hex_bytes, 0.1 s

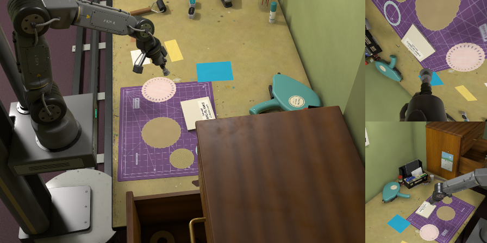R -114 1121 1140, 36 93 -11, -88 38 30, 40. Base. Camera 1301, -4 77 64, 100 5 0

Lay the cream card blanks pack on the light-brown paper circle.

8057B589A7F27B5959000800800800
